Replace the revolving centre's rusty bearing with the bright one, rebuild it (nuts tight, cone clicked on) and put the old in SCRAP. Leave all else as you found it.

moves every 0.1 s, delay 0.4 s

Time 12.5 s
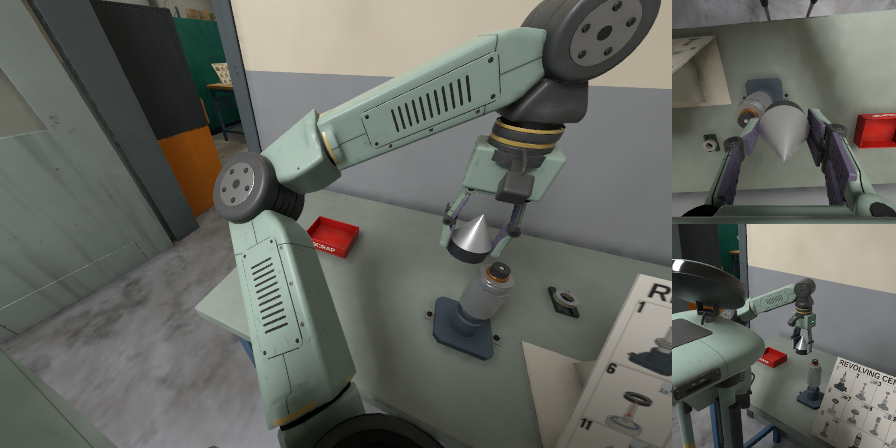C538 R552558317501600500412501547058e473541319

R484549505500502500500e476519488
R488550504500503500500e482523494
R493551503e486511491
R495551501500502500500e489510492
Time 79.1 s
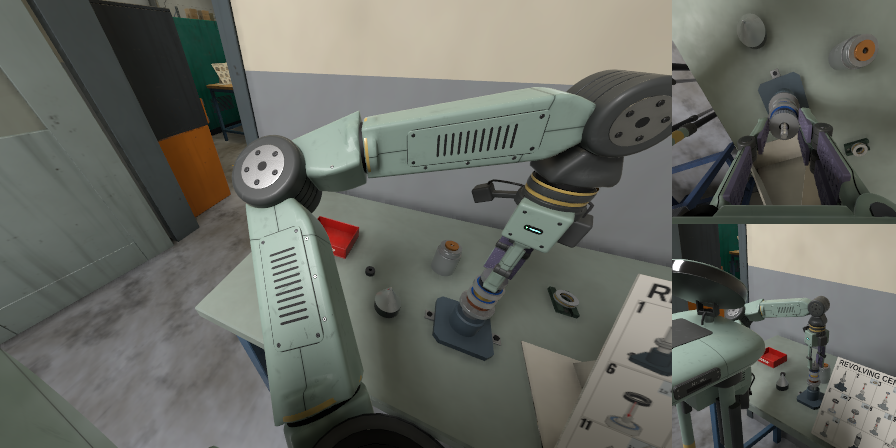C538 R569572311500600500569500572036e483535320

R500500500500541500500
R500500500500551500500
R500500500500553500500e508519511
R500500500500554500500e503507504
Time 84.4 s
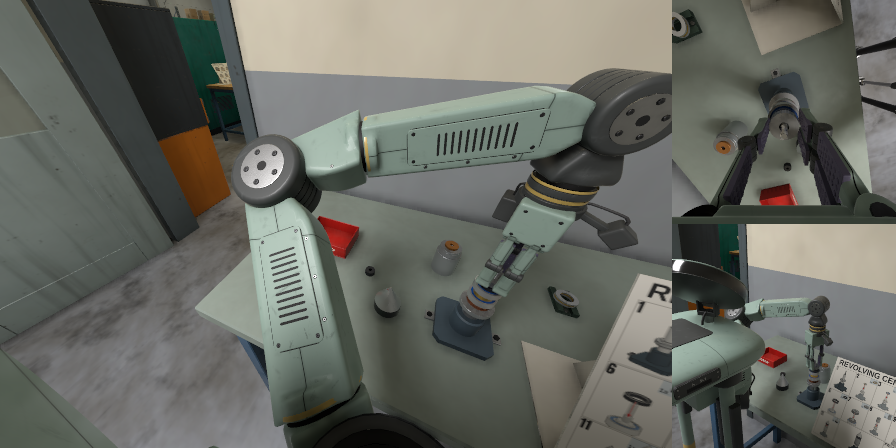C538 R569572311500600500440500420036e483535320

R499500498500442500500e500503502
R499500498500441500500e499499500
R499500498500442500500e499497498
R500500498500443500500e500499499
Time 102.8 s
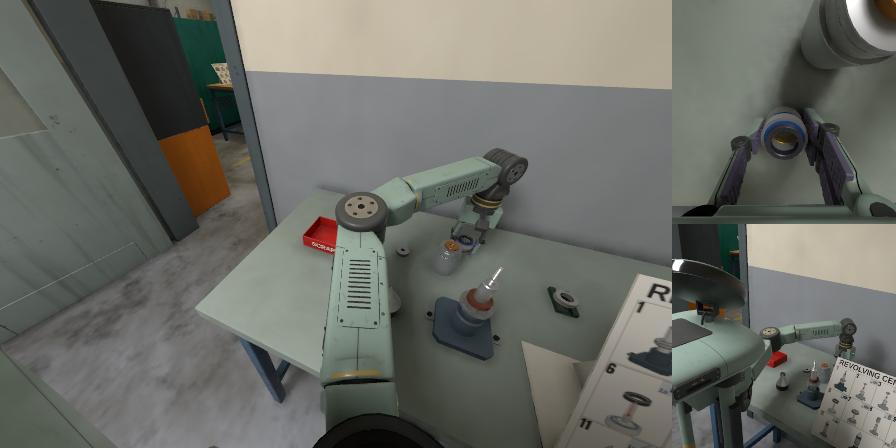C538 R595613370500600500409500542050e514564334

hold
R500484499500500500506
R499466498
R498451495
R496446492
R494444487
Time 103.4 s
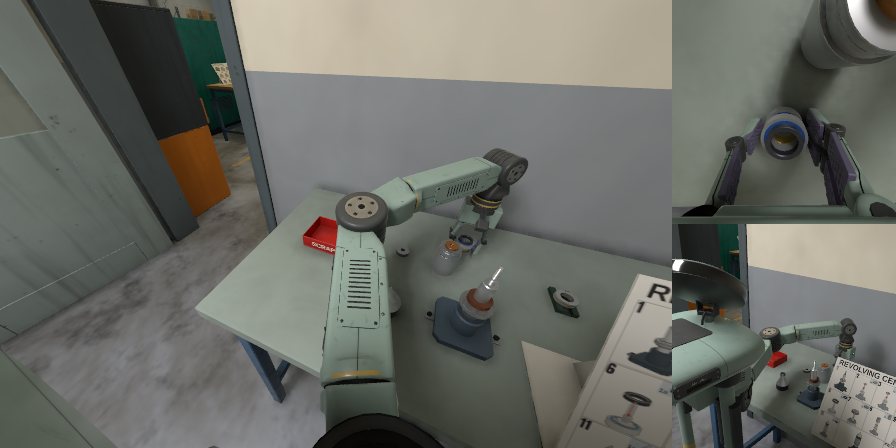C538 R595613370499600500409500542056e514564334

R492444482
R489448475
R487454470
R484460464
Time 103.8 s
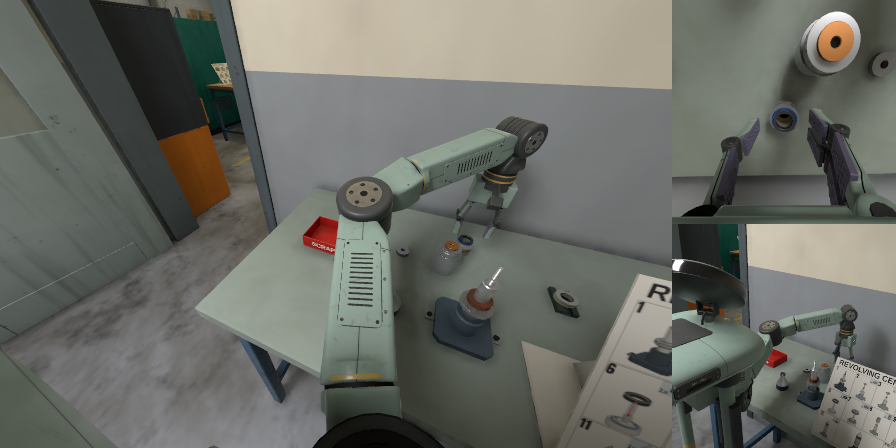C538 R594593367500600500409500542062e514556332

R482465459
R479472454
R478477450
R477484449
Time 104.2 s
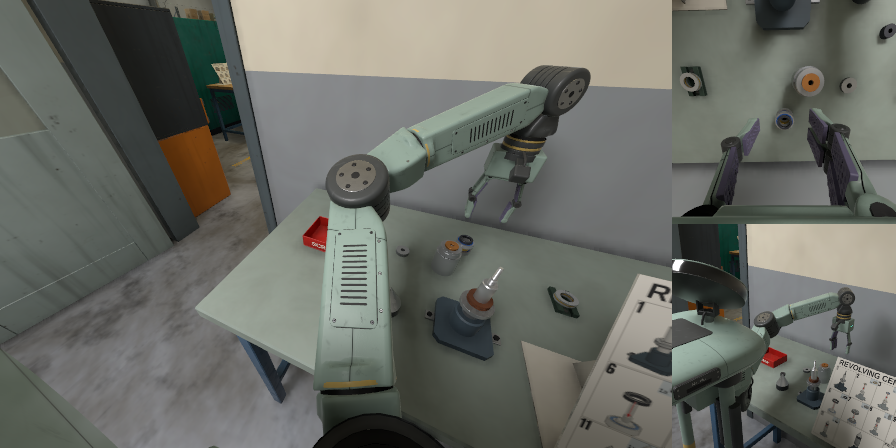C538 R590572357500600500409500542062e511545329

R477489447499500500500
R477495448
R478499450
R482508459
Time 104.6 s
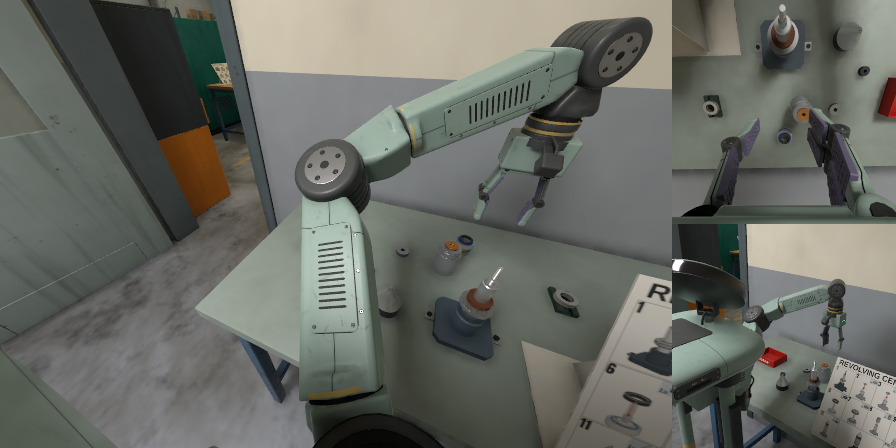C538 R582562340500600501409500542062e501538325

R488517473e485504498
R494528487
R498535495
R500538499
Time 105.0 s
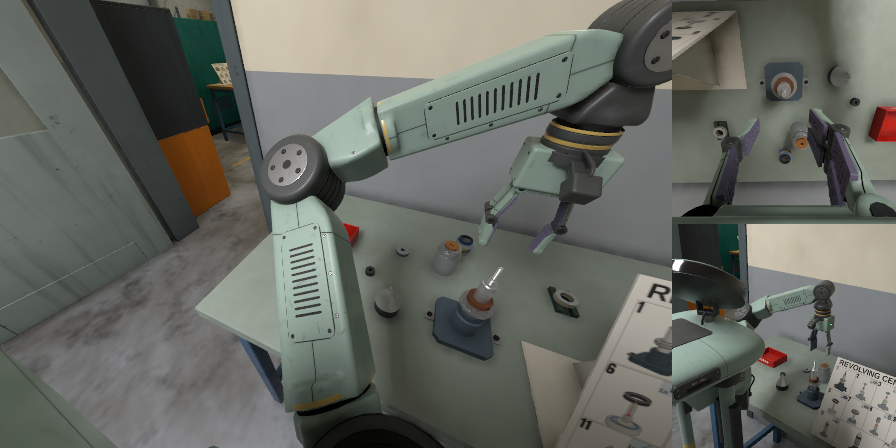C538 R572559316500600501409500542062e491535322

R500538500
R500536500
R500532500
R500525500
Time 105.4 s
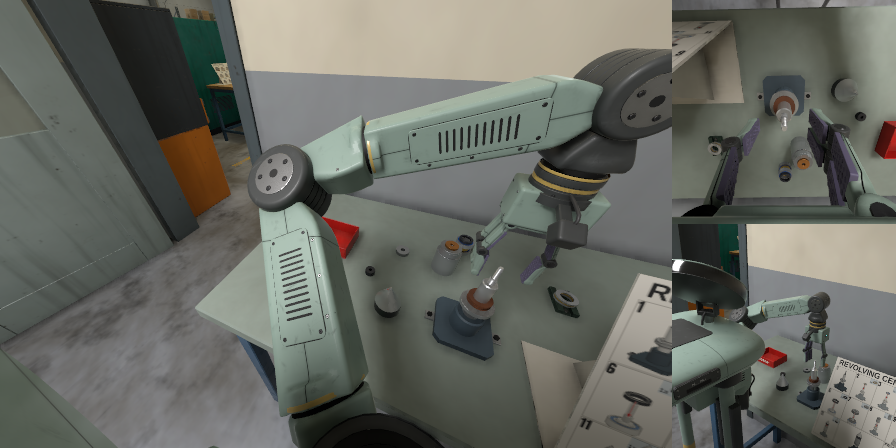C538 R569570311500600500409500542062e486539323

R500517500e497505501
R500509500
R500502500
hold
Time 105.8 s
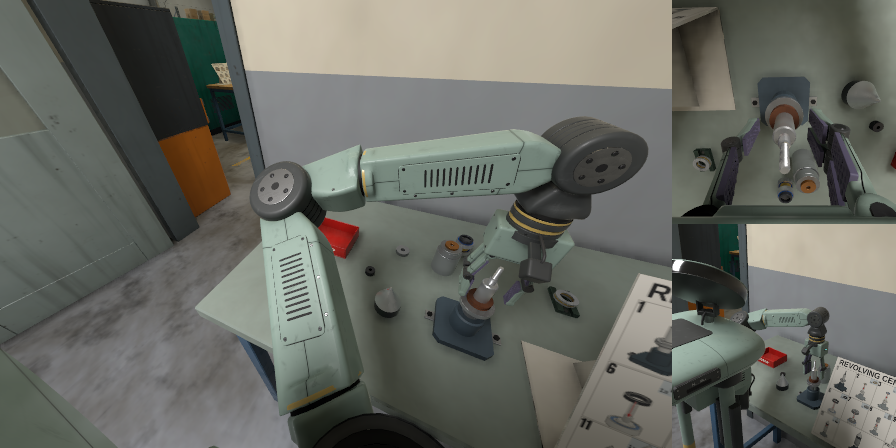C538 R570585311500600500409500542062e484546326

hold
R500500500500500500467
hold
hold
hold
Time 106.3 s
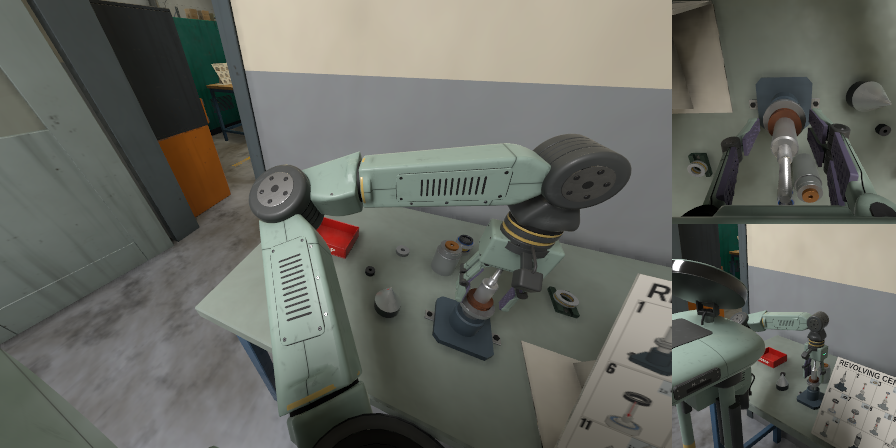C538 R569588311500600500409500542062e483548326

hold
hold
hold
hold
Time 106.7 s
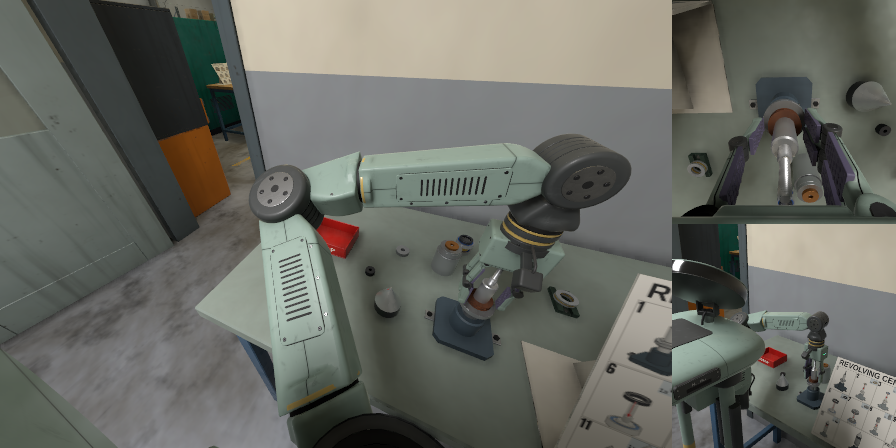C538 R570588311500600500409500542047e483548326

hold
hold
R500492500
R500479500
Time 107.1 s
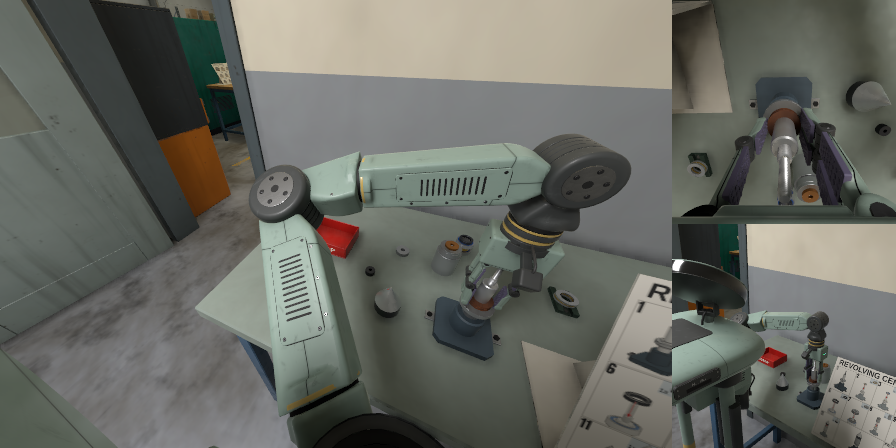C538 R569588311500600500409500542040e483548326

R500465500
R500458500
R500456499
R500455500
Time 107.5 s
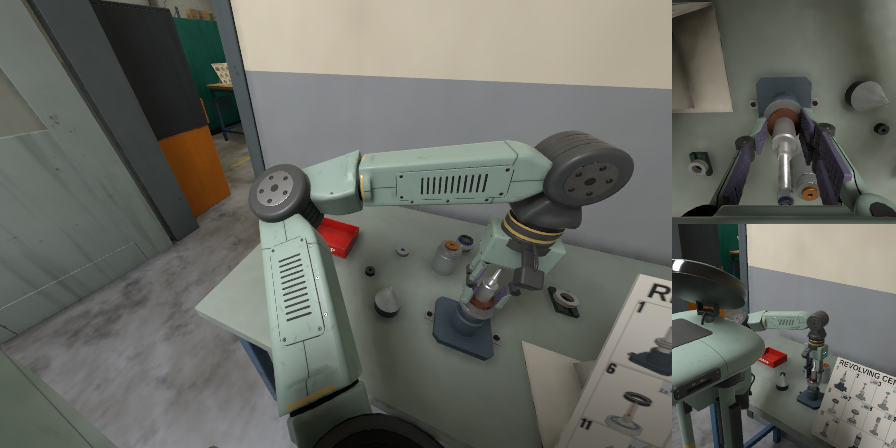C538 R569586311500600500409500542040e483547326

R498461503
R494470509e500487493
R487483519
R479494531
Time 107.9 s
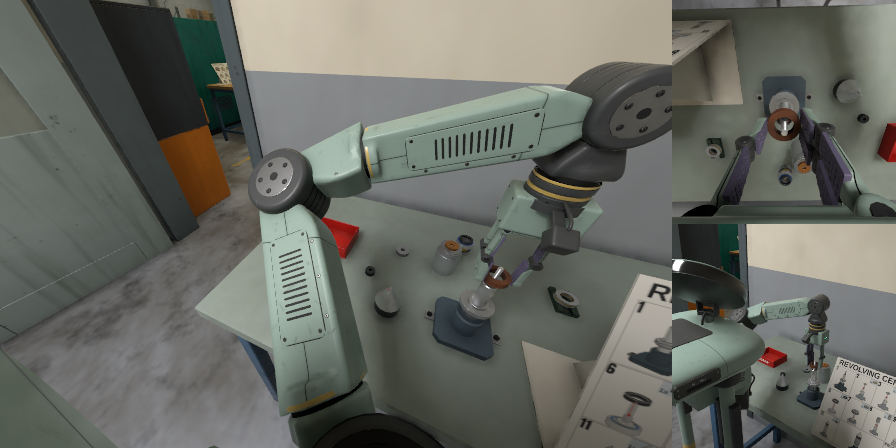C538 R569569311500600500409500542040e485540324

R474505539e478514500
R472515542e472508493
R474525538e472509493
R477533533e475515496
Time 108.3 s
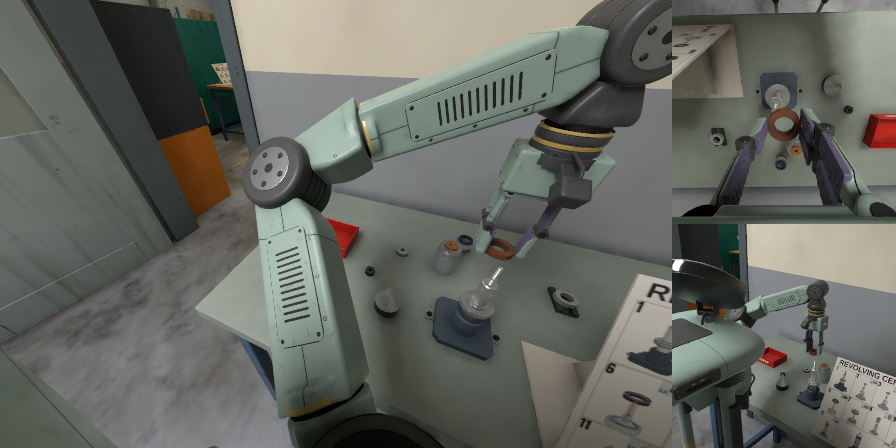C538 R566558317500600500409500542040e485536321

R483541526e477511494
R486546520e480512495
R489548515e483519499
R493550511e486525503
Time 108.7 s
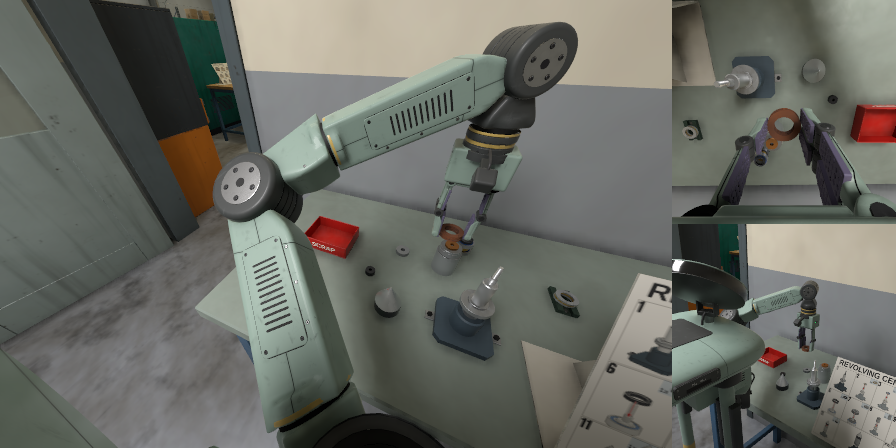C538 R555565333500600499409500542040e475540320

R495552507
R497552504
R498548502
R500539501
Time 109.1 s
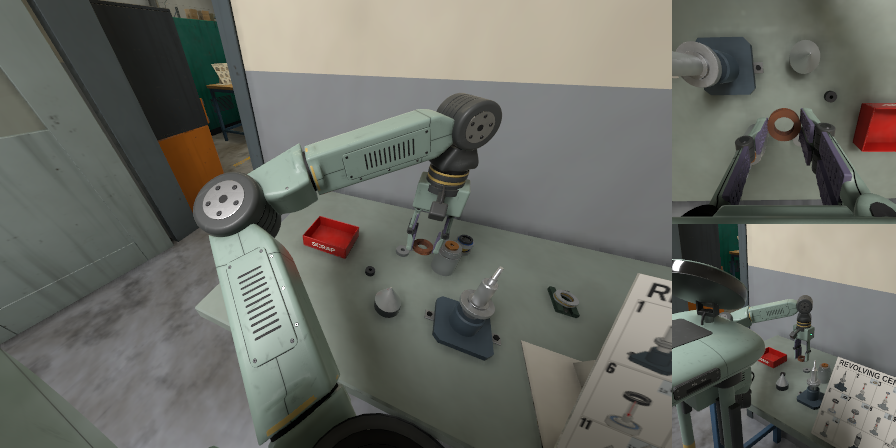C538 R549584341500600500409500542040e466547319

R500530500
R500521500
R499512500
hold
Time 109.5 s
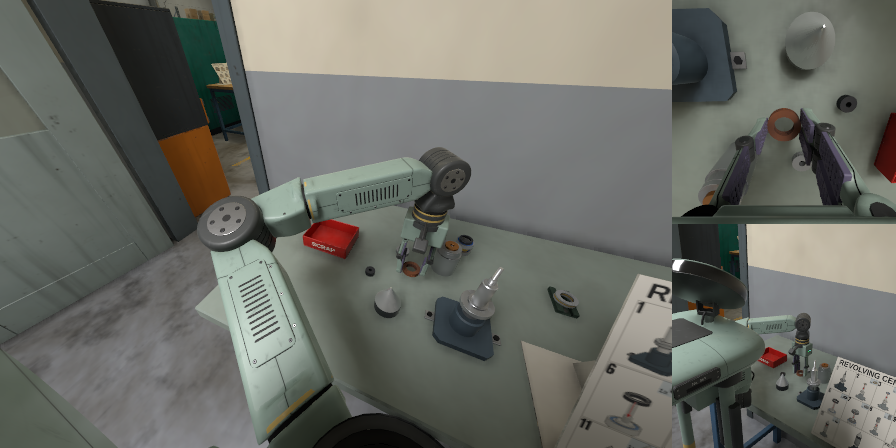C538 R548605343500600500409500542040e462558320

hold
hold
R500500500500500500511
hold
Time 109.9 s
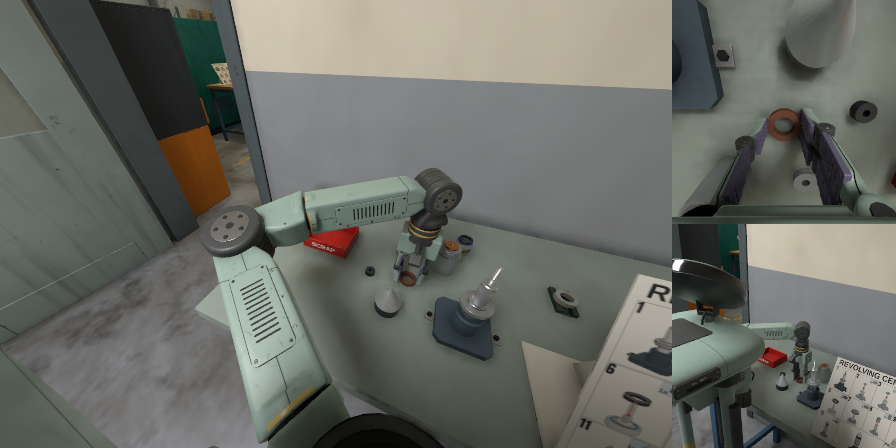C538 R548613343500600500409500542040e461563321

hold
hold
hold
hold
R502485499500500500511
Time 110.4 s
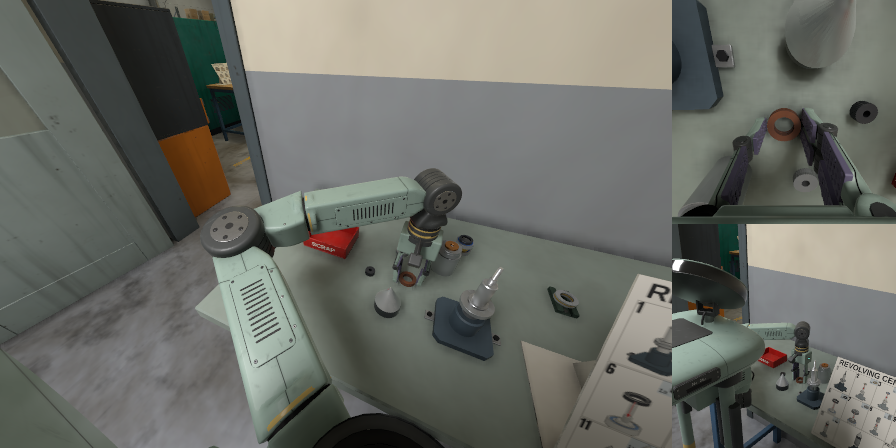C538 R548613343500600500409500542048e461563321

R504468499
R511454497
R519450494
R529456490
R538463487
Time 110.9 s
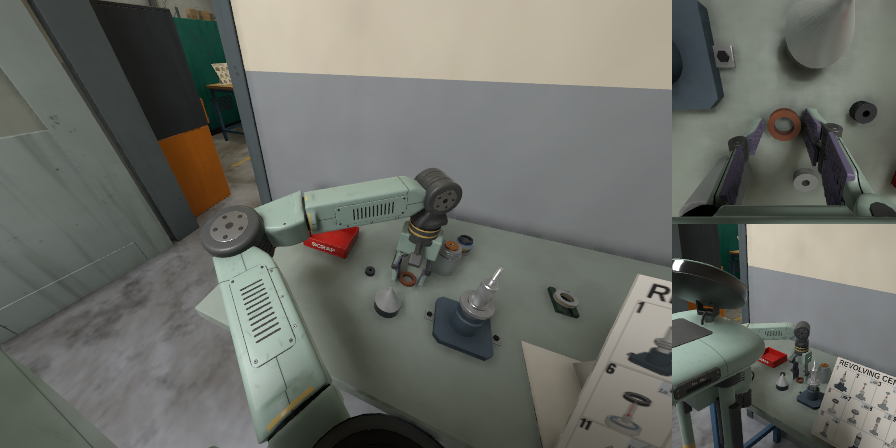C538 R548611342500600500409500542052e462562320

R547472484
R552480482
R553490481e548484507
R553495482e549487505
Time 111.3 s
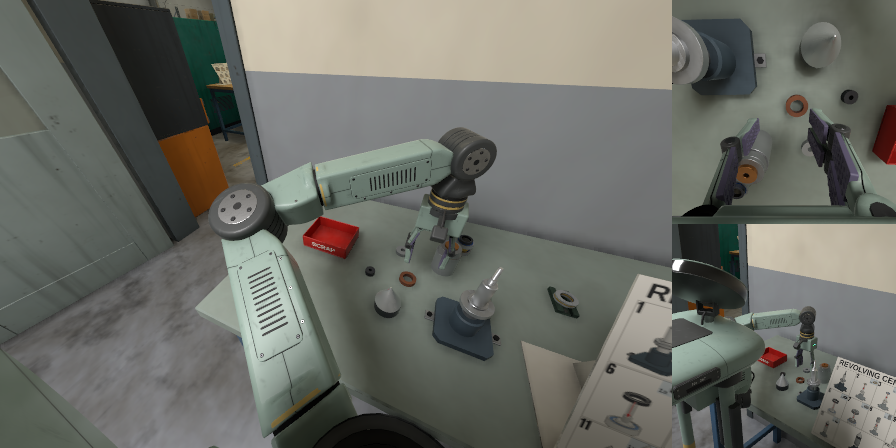C538 R556592340500600500409500542062e470552322

R554498482e550491504
R556500483
R556501486
R556501489
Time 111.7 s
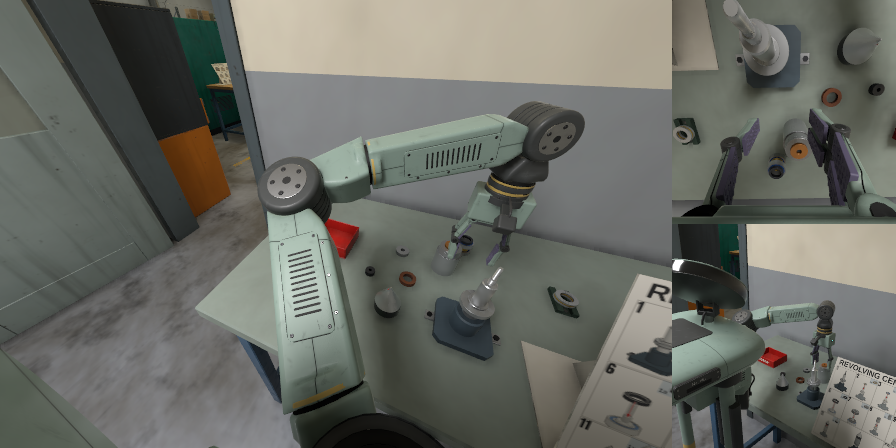C538 R573583334500600500409500542062e489544326

R557500493
R558502497
R555510501
R551520504
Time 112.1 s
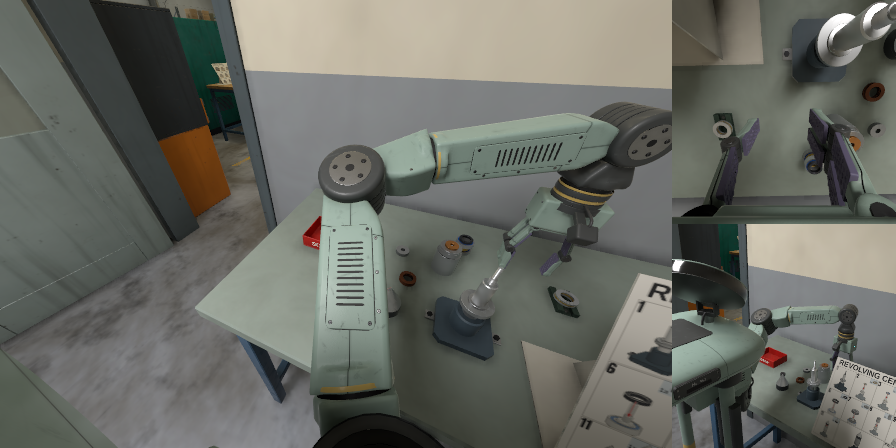C538 R596582327499600500409499542062e511540327

R539534504
R526544503
R513545503
R505539502
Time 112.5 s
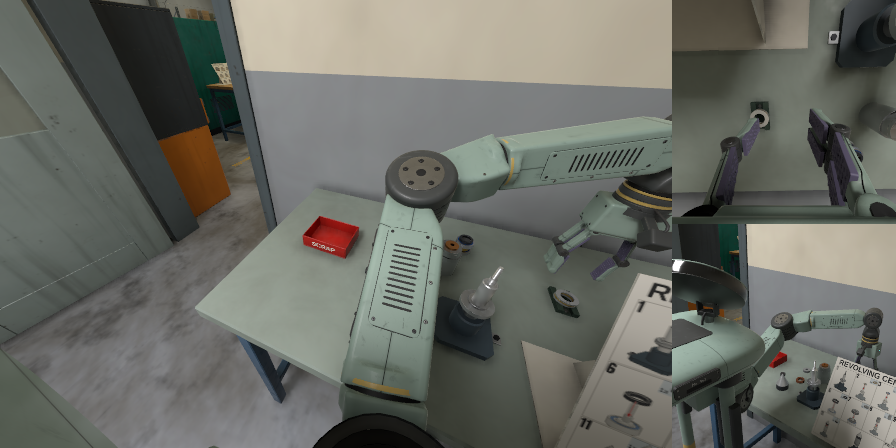C538 R623584324499600499409499542062e535542324

R500523501
R500508501
hold
hold
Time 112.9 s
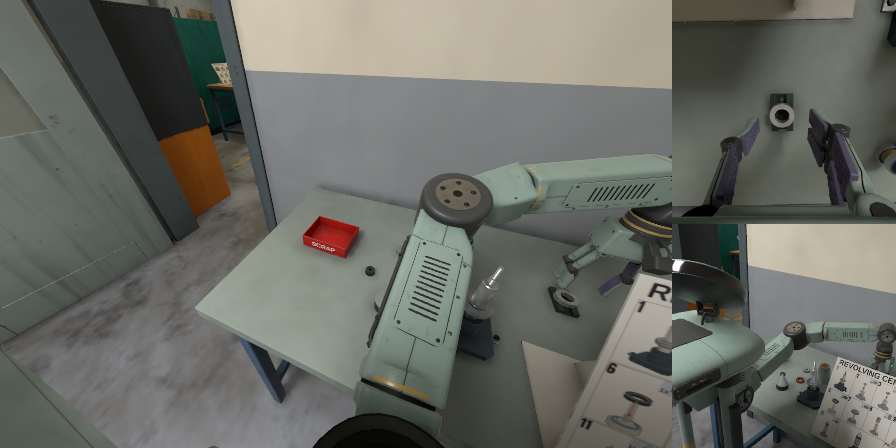C538 R635599325499600499409500542062e546550322

R501510501500500500495
R503518502
R503516502
R501506501
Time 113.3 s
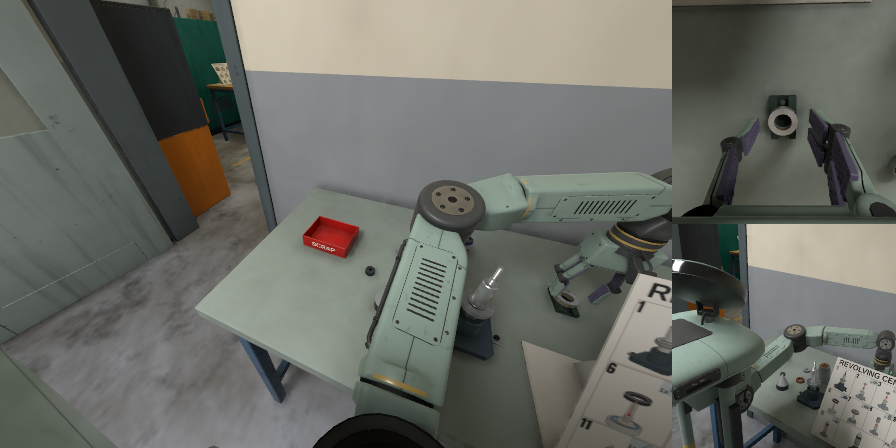C538 R635605325500600500409500542062e545553324

hold
hold
hold
hold
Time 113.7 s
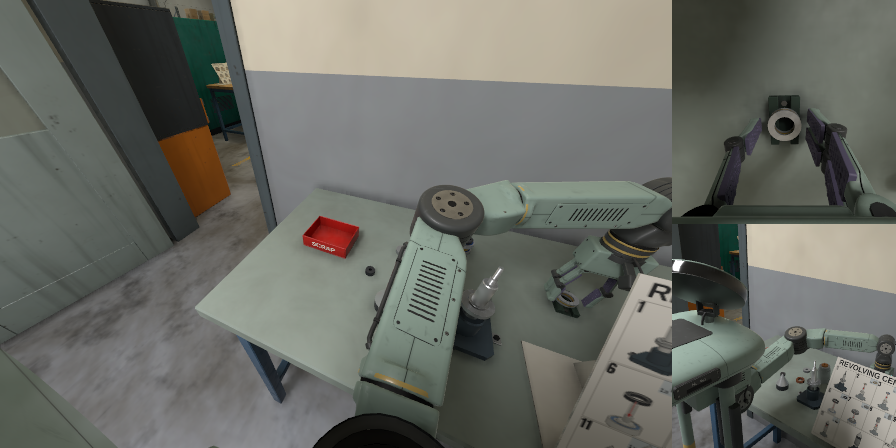C538 R636610326500600500409500542057e546556324

R500500500500500500472
hold
hold
hold
hold
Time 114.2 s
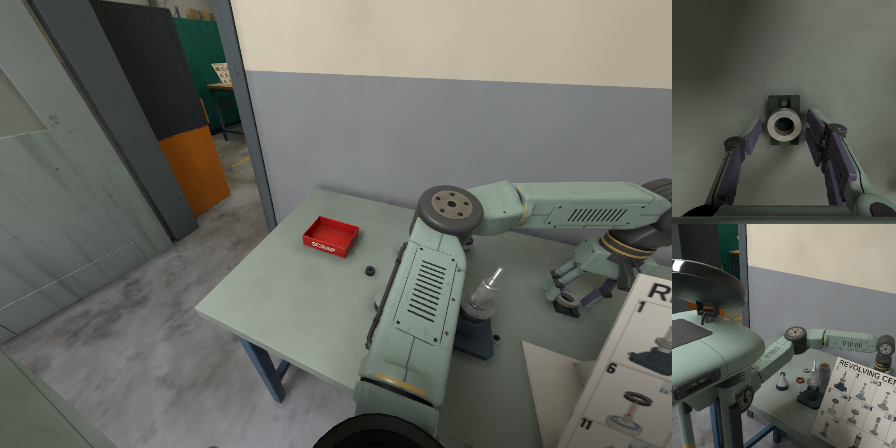C538 R636610326500600500409500542057e546556324

hold
hold
hold
R500492500
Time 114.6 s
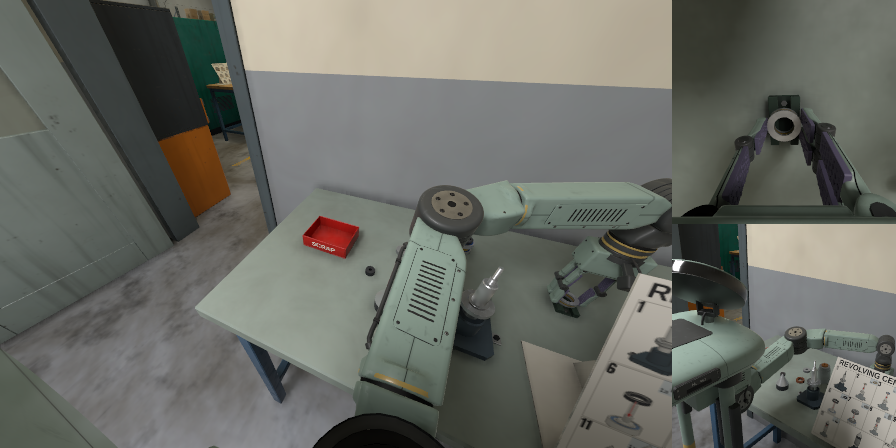C538 R636610326500600500409500542041e546556324

R500478499
R498463499
R496453498
R491448499
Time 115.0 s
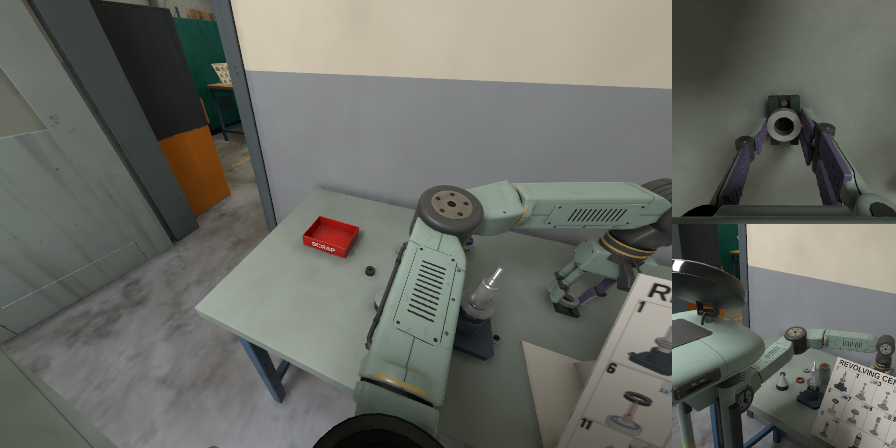C538 R636610326500600500409500542040e546556324

R486448497
R479451496e485473494
R473453494
R466458492
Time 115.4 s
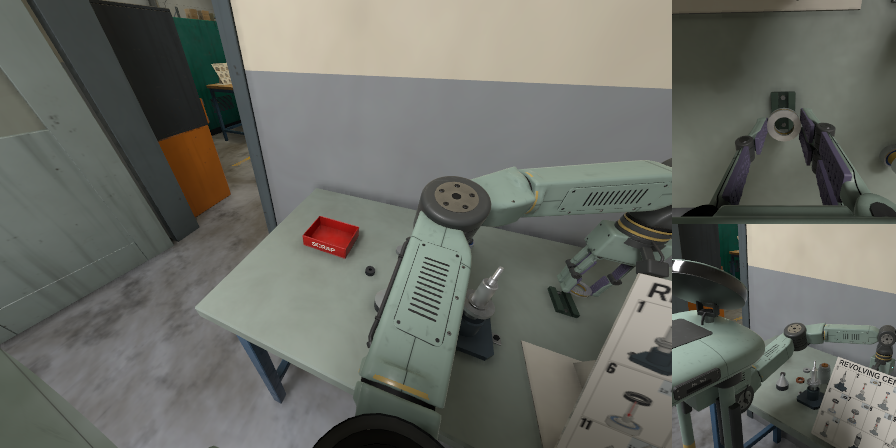C538 R635597326500600500409500542040e546550322

R460464491
R455470490
R453476490
R450481489
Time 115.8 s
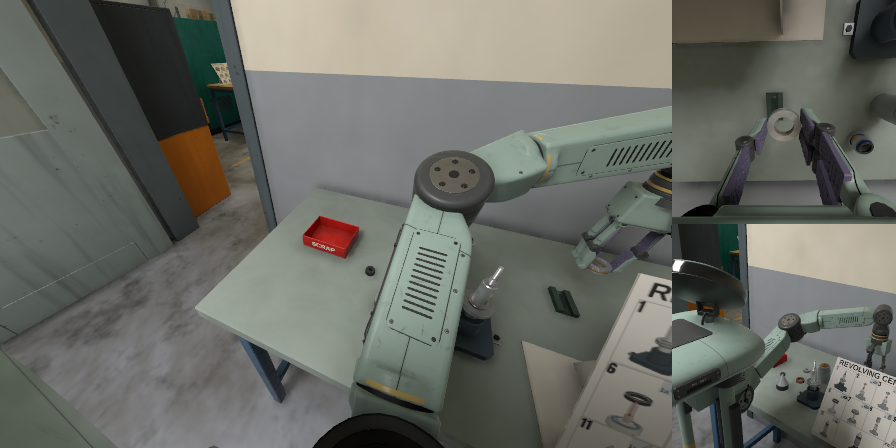C538 R627576324500600500409500542040e540539320

R448485489
R447489489
R446493488
R447497489e452501497
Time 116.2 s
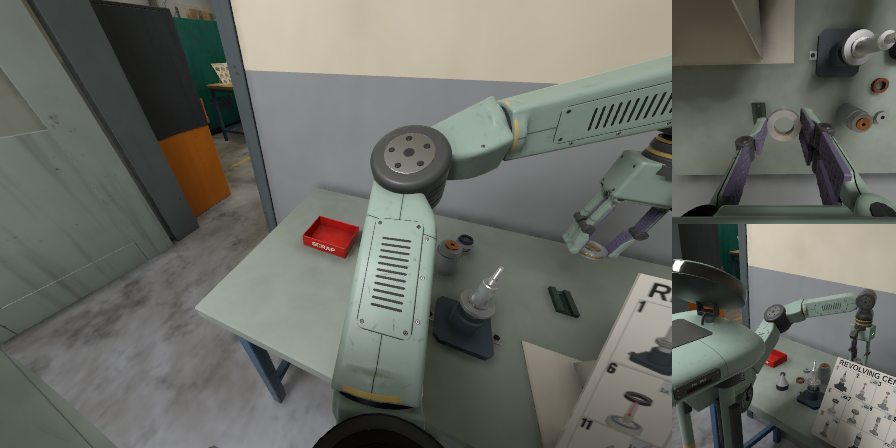C538 R612564320501600501409500542040e524532321

R448500489e452504496
R457505491e460508497
R472513494e473510500
R485514497
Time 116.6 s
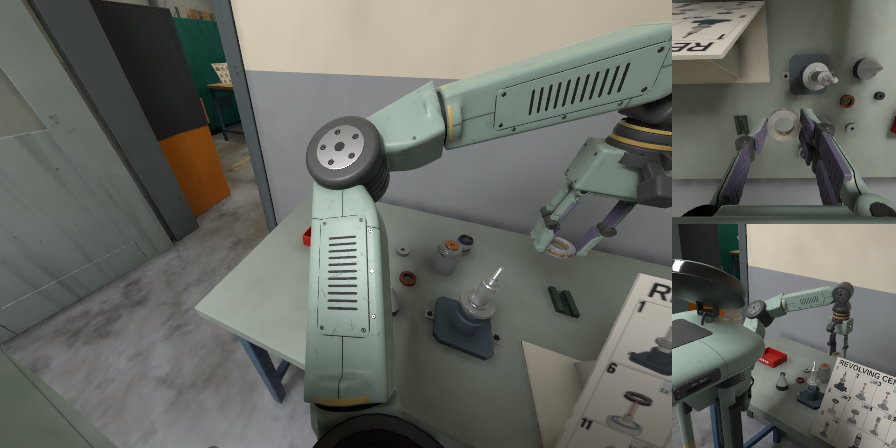C538 R591558316501600501409500542040e504530321

R495508499
hold
hold
R500513500
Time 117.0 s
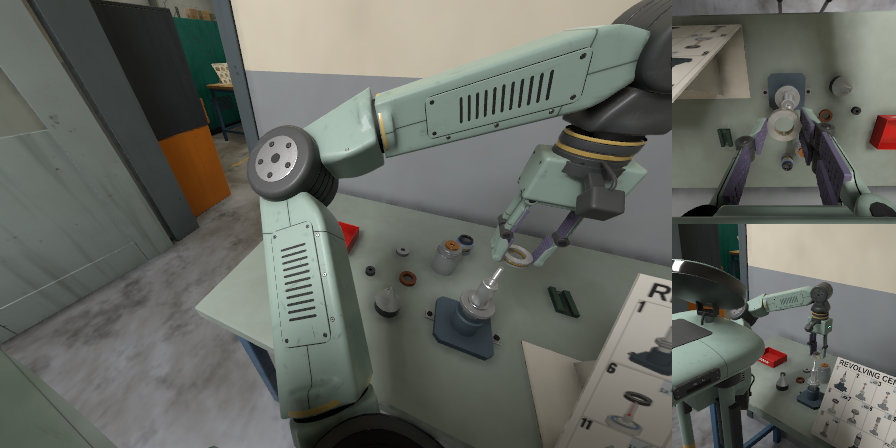C538 R571560312500600501409500542040e487532320

R500525500
R500530501
R501527500
R500525500
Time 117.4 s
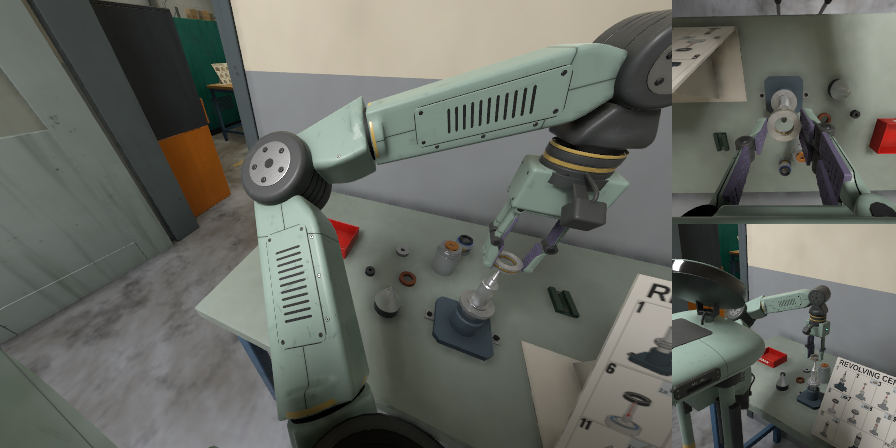C538 R569562311500600500409500542040e486534320

R500525500
R500527500
R500529500e495510503
R500524500
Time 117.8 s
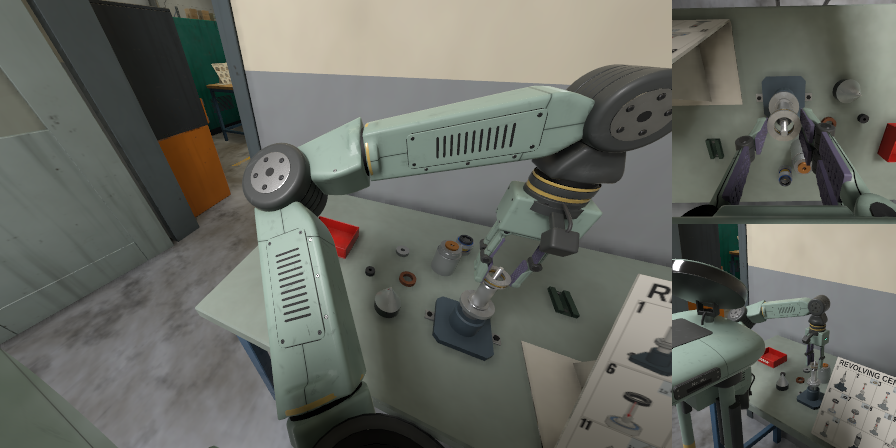C538 R570573311500600500409500542040e484539322

R500516499
R500508499
hold
hold
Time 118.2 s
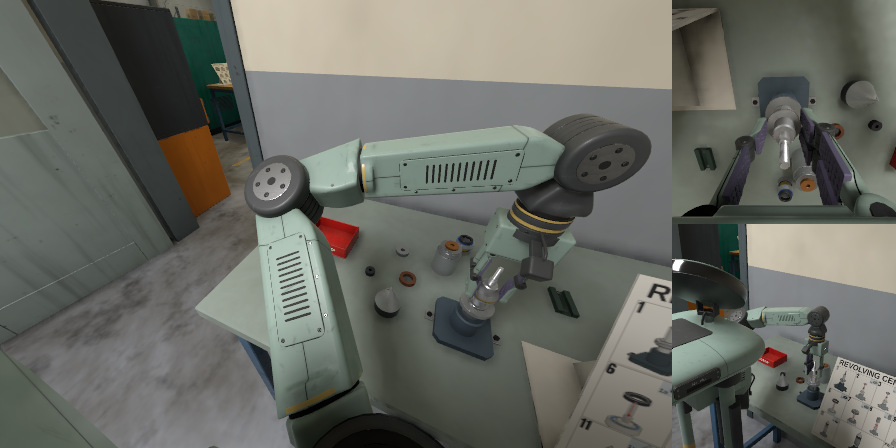C538 R569584311500600500409500542040e483543324

R500501500500500500511
hold
hold
hold
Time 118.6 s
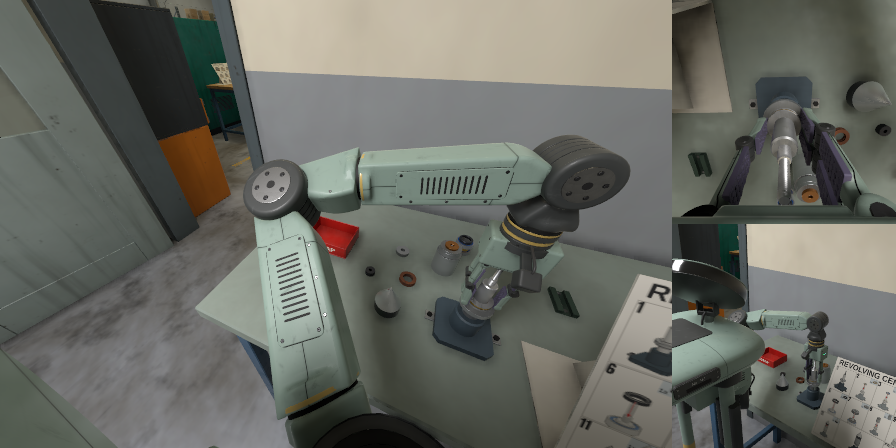C538 R570588311500600500409500542040e482545325

hold
hold
hold
hold
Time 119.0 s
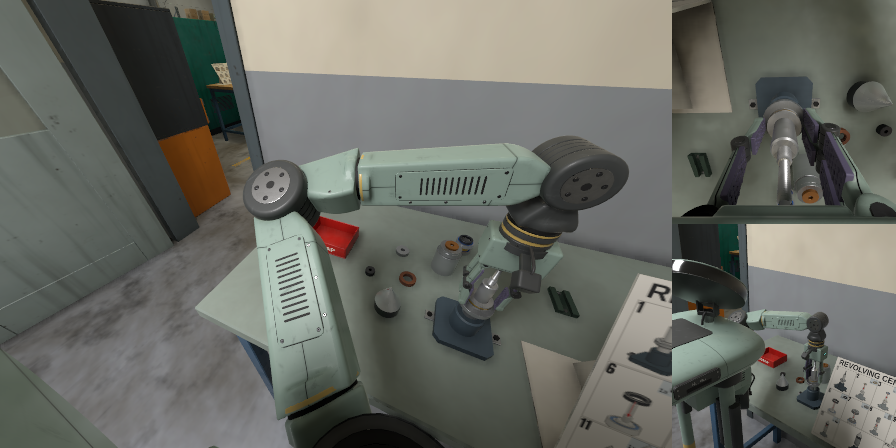C538 R569589311500600500409500542051e482545325

R500486500500500500516
R500472500
R500461499
R500458500
R500456500
R501458501
